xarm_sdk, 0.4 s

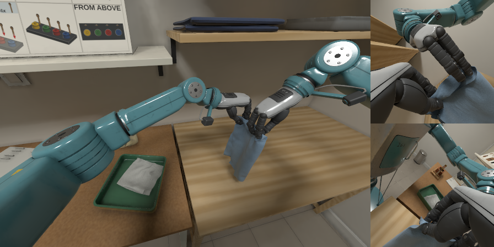R 399 -289 299, 0 5 -100, 0 100 5, 0, tips 15 36 124, 20 48 125, 4 47 125. L 476 -287 296, 0 -51 -86, 0 86 -51, 0, tips 16 -38 126, 21 -53 126, 5 -49 126. Base. Head -12 38. Camera 178 -18 552, 77 -16 -62, -21 -98 0
right.set_servo_cartesian([398.9, -288.8, 299.4, 177.1, 0.2, -180.0])
right.set_gripper_position(0)
right.move_thumb(14.7, 35.9, 124.1)
right.move_index(20.4, 48.4, 124.6)
right.move_middle(3.8, 46.8, 125.1)
left.set_servo_cartesian([476.3, -287.4, 296.4, -149.3, 0.3, 179.9])
left.set_gripper_position(0)
left.move_thumb(16.3, -37.7, 125.5)
left.move_index(21.1, -52.8, 126.2)
left.move_middle(4.9, -48.9, 126.1)
base.move(0.0, 0.0, 0.0)
head.move(-12.0, 38.1)

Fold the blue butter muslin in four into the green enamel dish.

right.set_servo_cartesian([398.5, -322.1, 296.8, 177.5, 0.1, -179.2])
right.move_thumb(18.5, 64.8, 110.8)
right.move_index(19.2, 30.6, 115.4)
right.move_middle(5.2, 36.5, 119.1)
left.set_servo_cartesian([476.0, -319.9, 294.4, -150.0, 0.3, 180.7])
left.move_thumb(19.3, -72.9, 108.8)
left.move_index(18.9, -29.9, 115.2)
left.move_middle(5.0, -36.5, 118.8)
base.move(0.0, -0.2, 0.0)
head.move(-12.1, 38.1)
